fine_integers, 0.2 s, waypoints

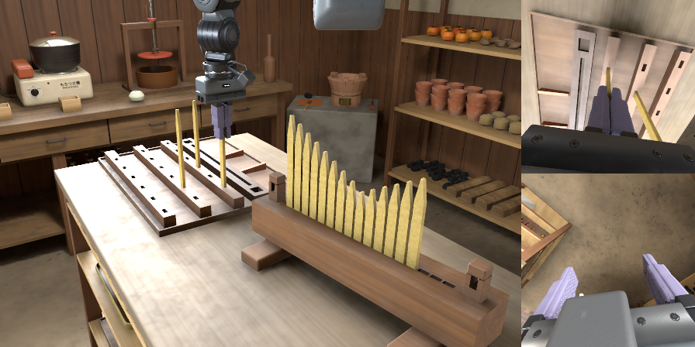R 397 -431 1193, 0 0 -100, 0 -100 0, 94. L 288 476 1044, 0 1 -100, 81 59 1, 6. Base. Camera 114 1488 1376, 8 -92 -39, -100 -9 -1
39663,-43081,119298,-31415,2,0,9400,28774,47587,104425,-14204,-28018,-95,599,0,0,0

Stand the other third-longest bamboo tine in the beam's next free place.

39659,-43073,119299,-31412,8,2,9400,28780,47584,106207,-14205,-28009,-109,0,-3,-5,-1
